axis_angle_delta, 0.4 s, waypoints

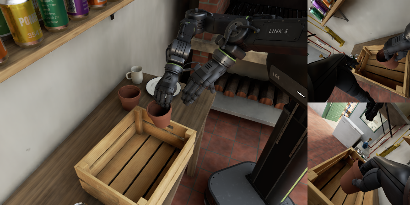R 540 -121 260, 14 13 -98, 71 68 19, 0, tips 15 34 104, 18 48 105, 3 43 105, -10 44 102, -22 49 91. L 490 -8 383, 0 0 -100, -100 -3 0, 81, tips 13 10 103, 18 -89 104, 3 -90 105, -11 -90 102, -24 -88 86. Camera 800 451 821, -26 -71 -66, -94 34 0

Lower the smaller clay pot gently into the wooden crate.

right position: 8.2 5.8 -6.0; rotation: 0.04 -0.14 -0.99 3.6; gripper: 0.1; thumb: -0.5 2.6 -1.5; index: -0.2 -1.8 -0.9; middle: 0.1 -0.6 -0.3; ring: 0.0 -0.6 -0.3; little: 0.0 -0.1 0.0
left position: 0.0 0.0 0.0
